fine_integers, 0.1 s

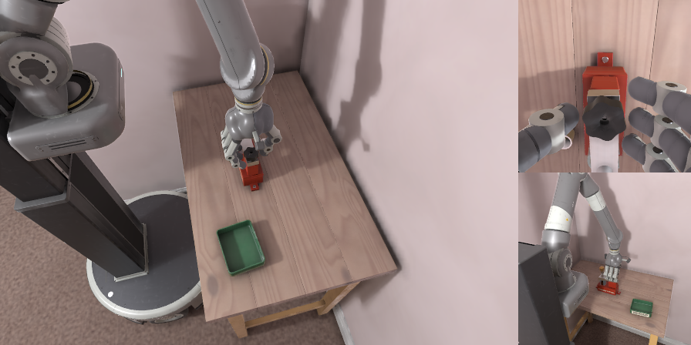R 444 -100 141, 0 1 -100, -100 4 0, 46, tips 0 -36 175, 30 29 177, 0 33 178, -30 29 178. Camera 342 -594 798, 14 54 -83, 97 -25 0
44432,-10046,14096,-21763,22553,23,4564,0,-3595,17545,3034,2925,17726,0,3299,17813,-3034,2915,17754

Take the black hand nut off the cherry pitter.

44431,-10045,13987,-16427,26829,42,3674,0,-3150,17544,3034,2553,17791,0,2873,17738,-3034,2533,17801
